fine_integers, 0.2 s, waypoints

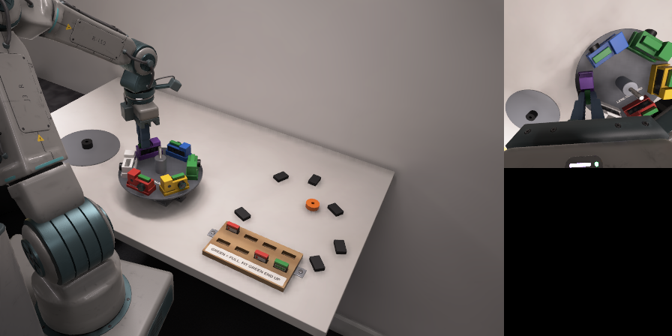R 489 75 109, -2 -1 -100, -70 -72 3, 9. Camera -363 -355 759, 78 14 -61, 23 -97 8
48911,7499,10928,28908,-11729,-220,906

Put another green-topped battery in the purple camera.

48924,7503,10719,28869,-11694,-241,4
